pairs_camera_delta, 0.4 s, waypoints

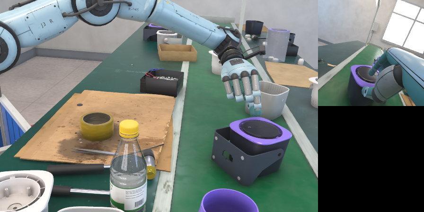R 252 12 833, 20 97 -12, -15 -9 -98, 20, tips 18 29 148, 18 82 149, 7 52 89, -12 48 78, -25 47 71. Camera 448, 5 -92 -40

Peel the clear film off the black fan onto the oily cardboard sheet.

position x=-3 y=+9 z=+1 rotation rx=+10.5 ry=+1.7 rz=-1.4 thumb thumb_x=+0 thumb_y=+0 thumb_z=+0 index index_x=+0 index_y=+1 index_z=+0 middle middle_x=+0 middle_y=+0 middle_z=+0 ring ring_x=+0 ring_y=+0 ring_z=+0 little little_x=+0 little_y=+0 little_z=+0
